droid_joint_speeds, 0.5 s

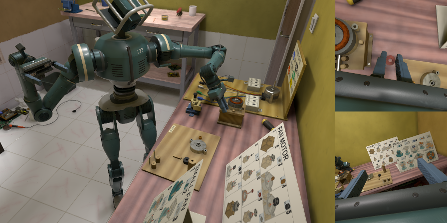R joints 1 42 76 139 -69 86 -2, 282 -352 380, 85 53 -7, 53 -85 -2, 110. L joints 77 73 -75 122 -125 90 84, 463 370 143, 45 31 -84, 59 -81 2, 21. Torso joints 478. Base. Camera 1212 -329 804, -73 37 -57, 44 90 3

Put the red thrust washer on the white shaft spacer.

[0.00, 0.00, 0.00, 0.00, 0.00, 0.00, 0.00, 0.00, 0.16, 0.55, 0.26, -0.04, 0.40, -0.04, -0.60, 0.82, 0.000, 0.000, 0.000, 0.000]
